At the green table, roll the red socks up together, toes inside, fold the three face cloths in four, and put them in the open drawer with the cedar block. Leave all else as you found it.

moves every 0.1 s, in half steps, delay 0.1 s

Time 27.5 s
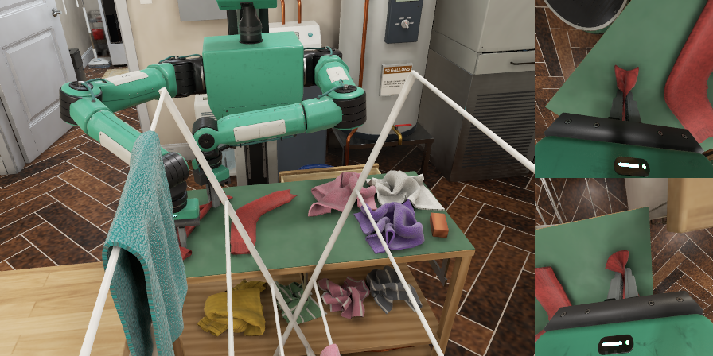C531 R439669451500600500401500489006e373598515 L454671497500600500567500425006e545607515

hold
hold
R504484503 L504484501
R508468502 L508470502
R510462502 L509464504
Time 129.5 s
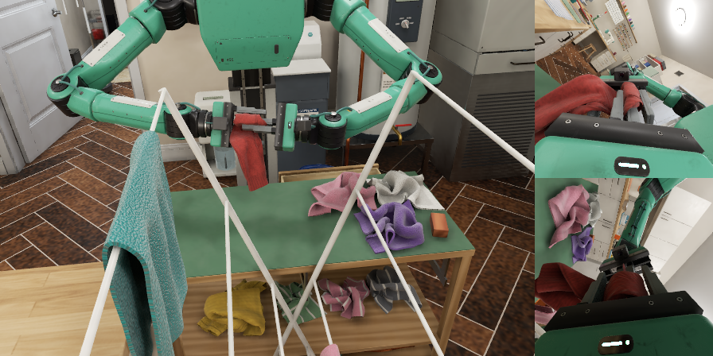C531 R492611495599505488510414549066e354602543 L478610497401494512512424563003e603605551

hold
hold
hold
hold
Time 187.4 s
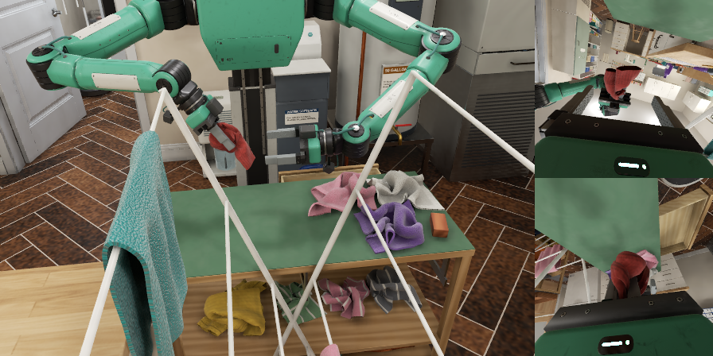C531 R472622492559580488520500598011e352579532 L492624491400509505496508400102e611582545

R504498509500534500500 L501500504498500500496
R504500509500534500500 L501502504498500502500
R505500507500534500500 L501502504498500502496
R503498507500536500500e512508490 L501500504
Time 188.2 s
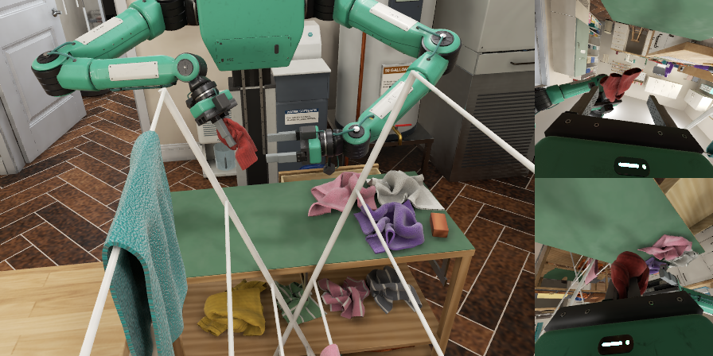C531 R473622494545580461565500576010e357584530 L493625491400508505495505400085e611583546

R503498507498536500500 L501500504496500499496
R502498509498536500500 L501500504
R502498509500536500500e535518481 L501502504498500502496
R500498508500534500500e535512481 L501502504
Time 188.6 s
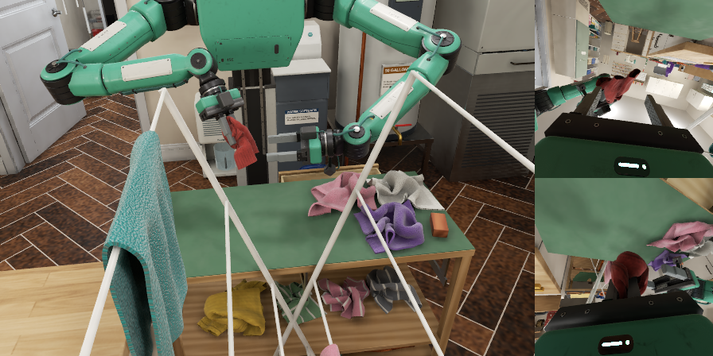C531 R473622495534580450583500556010e364589527 L493625492401509505495503400077e612583546

R500498508500534500500 L501502504498500500496
R500498510500534500500
R500498510500534500500 L501500504498500500496
R500500510500536500500 L501500504
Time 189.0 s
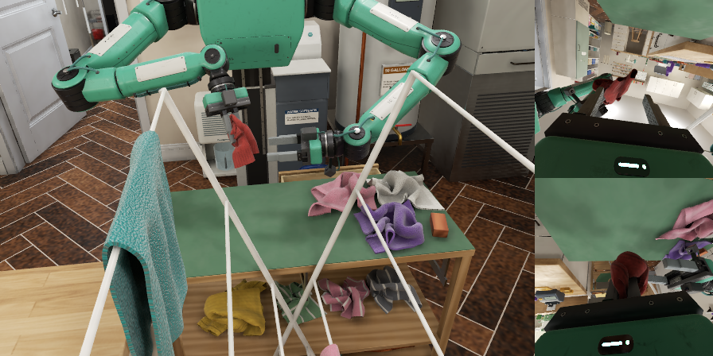C531 R474621497520580443594500533010e372593523 L493626492400508505495502400069e612583547

R500500510500536502500e544500472 L501502504498500500496
R500498510500536502500e544482466 L501502504
R500498510500532500500e539478471 L501500504498500502500
R500498508500520500500e526488483
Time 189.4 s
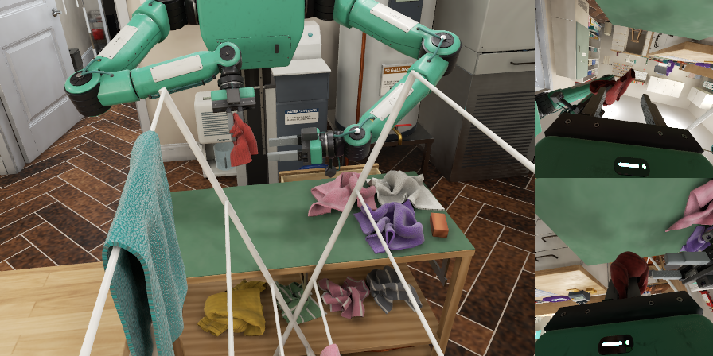C531 R474622499505580440600500508010e382591517 L494627493400509505495501400065e612584547

L500498502498500500500
hold
hold
R498500502
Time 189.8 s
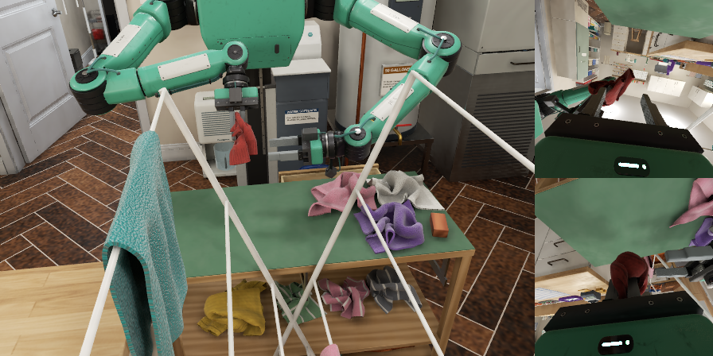C531 R474621499501580439600500502010e383590516 L494627493400508505495500400065e612584547

R498500502500502500500
R496500501
hold
R498500502
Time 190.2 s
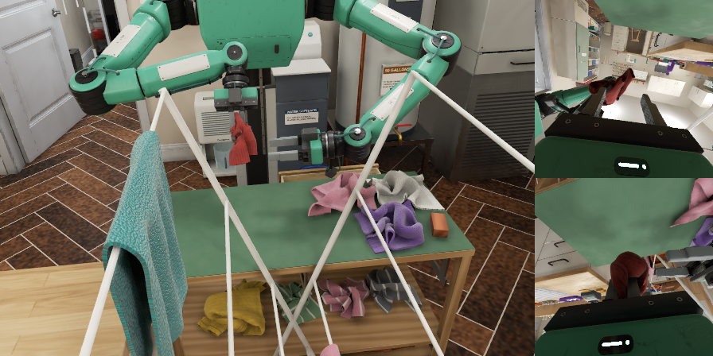C531 R473622499501580440600500502010e382590517 L494627493400508505495500400065e612584547

hold
hold
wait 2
L479502502500500500490
L461506500500500500481
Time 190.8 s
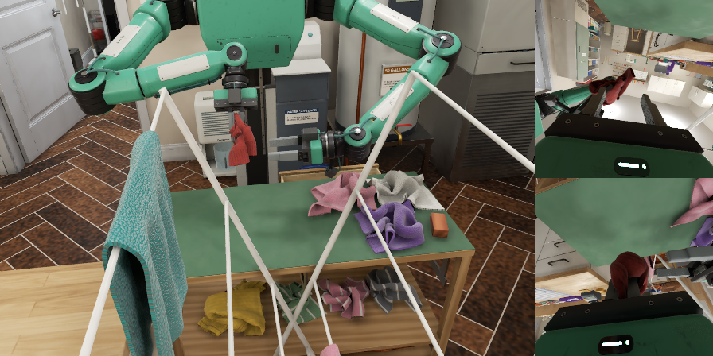C531 R473622499501580440600500502010e382591517 L493627493400508505495500400063e611585546

L451506500
L451506500
L444504505
L438504506
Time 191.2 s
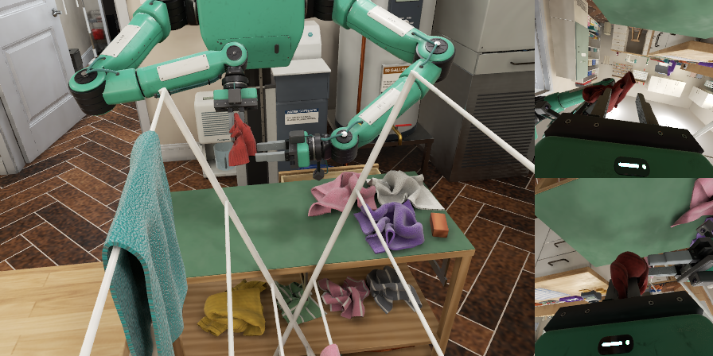C531 R473622499501580440600500502010e382591517 L483628492400508505495500400046e605588542

L431504506
L436504505
L460502504
hold
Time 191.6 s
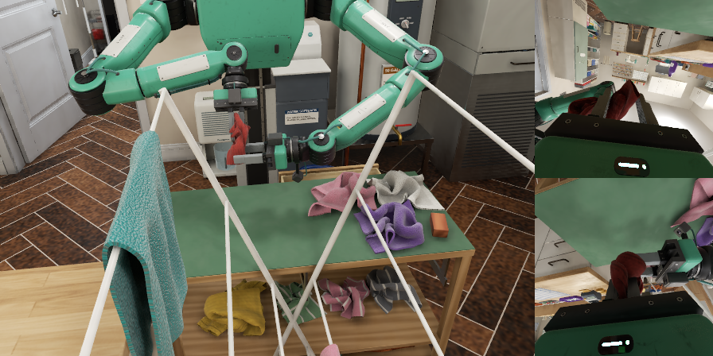C531 R473622499501580440600500502010e382591517 L469630493400508505495500400046e597591537

hold
L502498502500500500490
L500498502500500500460
L500498502500500500460
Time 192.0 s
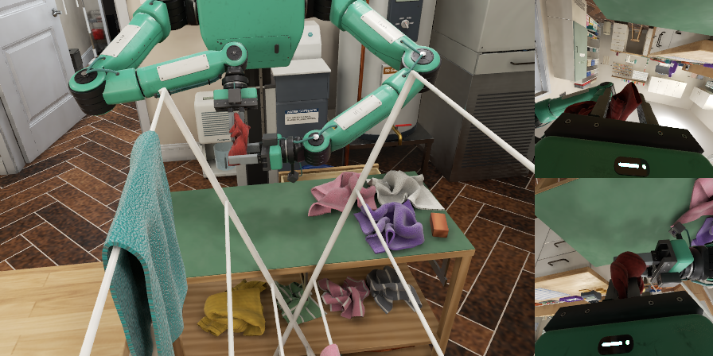C531 R473622499501580439600500502010e382591517 L469630493400508505495500400033e597591537

L500498502500500500490
L500498502500500500495
hold
hold
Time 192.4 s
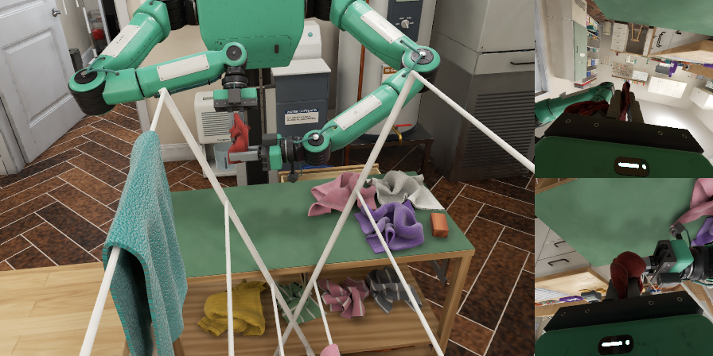C531 R473622499501580439600500502010e382591517 L469630493400508505495500400005e597591537

hold
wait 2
R500498502500500500540
hold
hold
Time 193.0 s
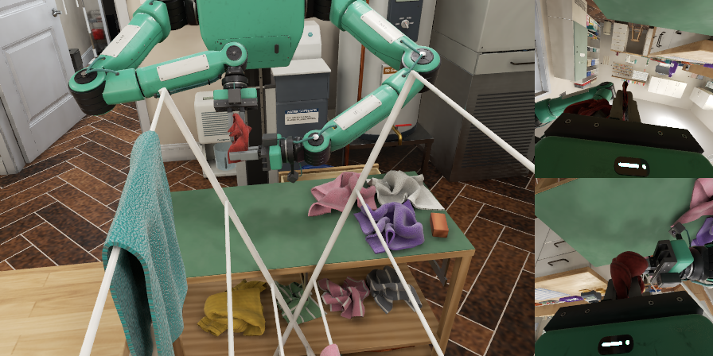C531 R473622499501580440600500502035e382591517 L469630493400508505495500400005e597591537

hold
R496492507e497484495 L503498495
R490480516e492466490 L508498481
R485470521e488450487 L510498471
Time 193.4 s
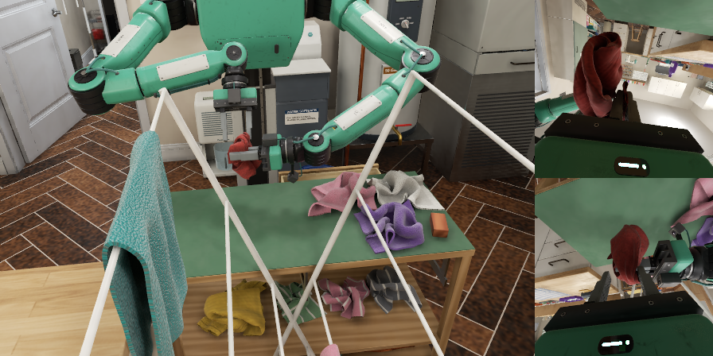C531 R473621500501580439600500502050e382587516 L469630492400508505495500400005e596591537

R483468525e488444487 L508498469
R483468523e490444490 L508498469
R483468523502500500500e491444492 L510498469
R480476518502492500500e471454504 L511488476
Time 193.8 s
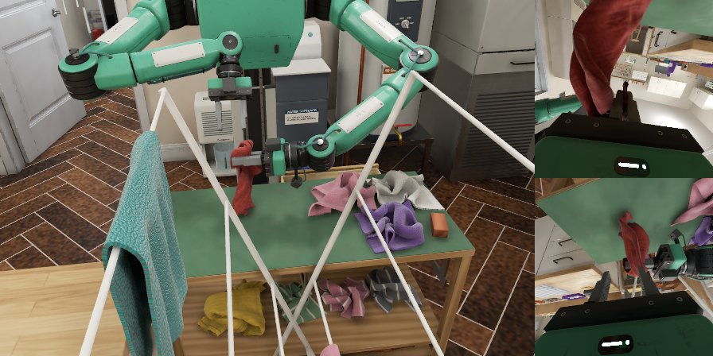C531 R469614504501579439600500502050e379575513 L471630485400508505495500400005e594590535

R472492507502480500500e440472524 L510472490
R464500497500472500500e418482542 L508460500
R462502496500468500500 L508456502
R464502497500468500500 L508456502
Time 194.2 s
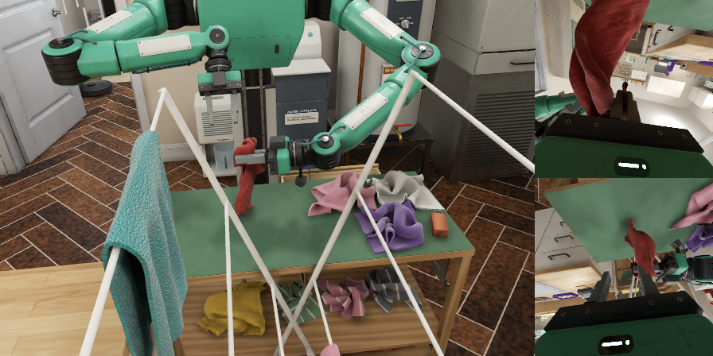C531 R463612505510580441598500517050e364570521 L474624482400508505495500400005e596585535

R464504497500468500500e415500566 L510458502
R464504497500468500500 L512456500
R464504497500466500500 L512456500
R464502497500468500500 L510456502
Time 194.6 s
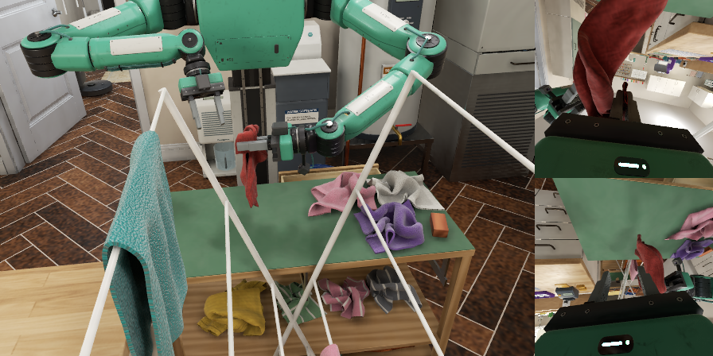C531 R455614504524580445591500541050e347568535 L476615482400509505495500400005e600579535

R464502499500468500500 L510458502
R474504497497470493500 L507454504e509466498
R493506493491474484500 L505448505500502502500
R506506491488476479503 L501444506
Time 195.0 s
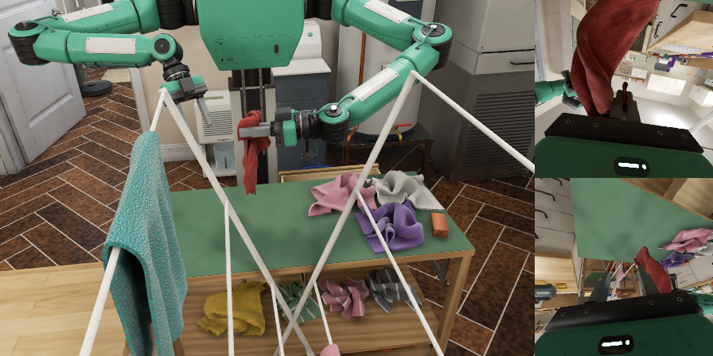C531 R448615502539578451579498561050e335566550 L477605482400508505495500400005e602572535

R508506491486478479500 L501442506499502504500
R508506491486478477500 L500444508
R510506492486478477500 L500442508501500504500
R507504493486478477500 L500442508
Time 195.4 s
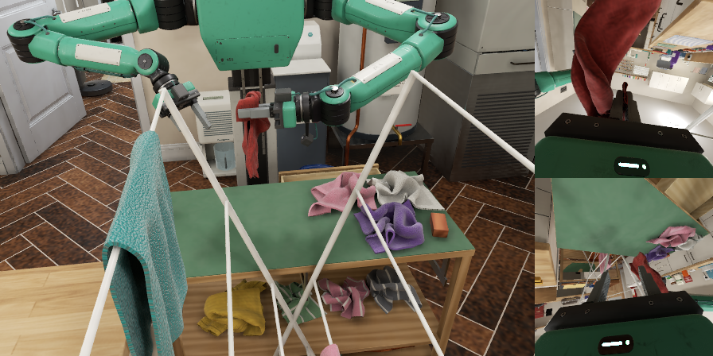C531 R450617499559565452567493574053e330567559 L477593483400506506494500400005e604567535

R507504495486478477500 L500444508500502502500
R507506495486476477503 L500442508499502504500
R507506495488476477500 L500444508
R511502496488480479500e510456469 L501452506500502502500
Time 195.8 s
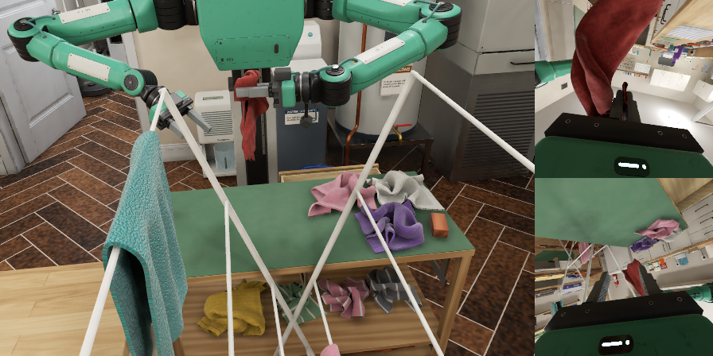C531 R451619498577549459551491585056e329565562 L477581484400504507493500400005e605561536

R513500499491488484500 L503466505
R503500496494492491500e525424450 L503474505500500502500e498494498
R496500497495494493500 L503478505e498490498
R496500497495494495500e521452466 L503478505e500490498
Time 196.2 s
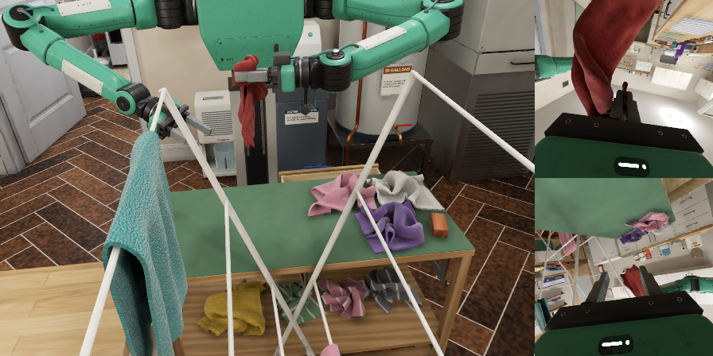C531 R452619496585537464542491590056e332552554 L477574484400503507493500400005e606558536

R500502502495490493500 L501474506500500502500e498490498
R502504498491486486500 L500464508e498488498
R505506497488480479503e524500462 L500452508500502502500e500478498
R505506497488476479500e521516466 L501444506500502502500
